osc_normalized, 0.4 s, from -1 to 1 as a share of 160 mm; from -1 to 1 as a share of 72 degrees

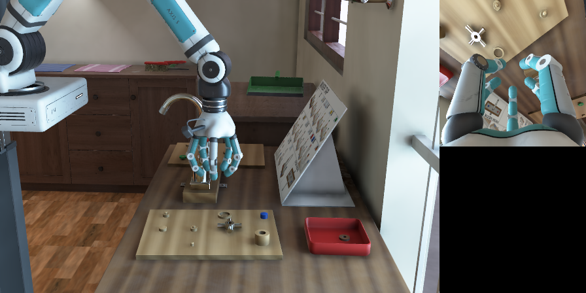R 566 -58 922, 0 0 -100, -4 100 0, 50, tips 0 -33 147, 32 -10 147, 19 27 147, -19 27 146, -31 -10 146. Base. Camera 677 -1242 1352, -8 95 -30, 100 8 0

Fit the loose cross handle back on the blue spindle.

[0.197, -0.469, -0.252, -0.002, 0.001, -0.006, 0.36, 0.000, 0.000, 0.000, 0.000, 0.000, 0.000, 0.000, 0.000, 0.000, 0.000, 0.000, 0.000, 0.000, 0.000, 0.000, 0.000, 0.000, 0.000]
